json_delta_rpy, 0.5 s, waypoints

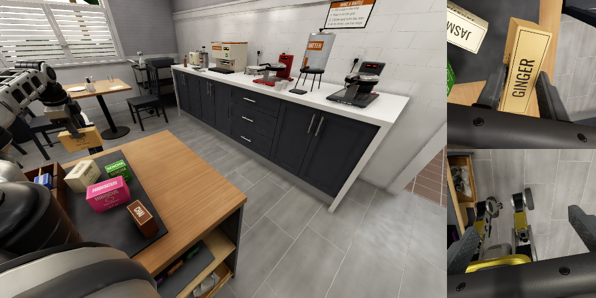R 290 -179 266, 0 0 -100, 0 -100 0, 110. L 221 795 180, 8 18 -98, 47 86 20, 37. Base. Head 35 35. Camera 111 51 470, 66 47 -58, 58 -81 0

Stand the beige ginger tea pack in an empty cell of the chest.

{"right": {"position": {"x": 0.5, "y": 0.3, "z": 0.0}}, "left": {"position": {"x": -75.4, "y": -58.5, "z": 4.0}, "rotation": {"roll": -1.1, "pitch": -0.9, "yaw": -33.6}, "grip": 0.32}, "base": {"forward": 0.1, "left": 0.0, "turn_left": 0.0}}
